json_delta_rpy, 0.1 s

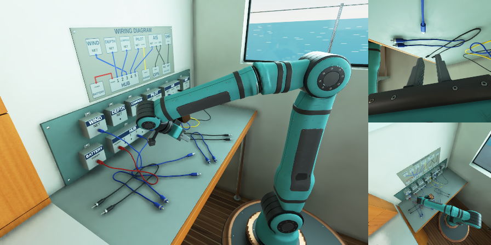R 483 89 108, -23 -67 -70, 95 -32 0, 24. Camera 107 696 531, 47 -76 -44, -86 -51 -4

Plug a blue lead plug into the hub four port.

{"arm": {"position": {"x": 0.8, "y": 1.9, "z": -4.2}, "rotation": {"roll": 0.1, "pitch": -0.2, "yaw": -0.4}}}
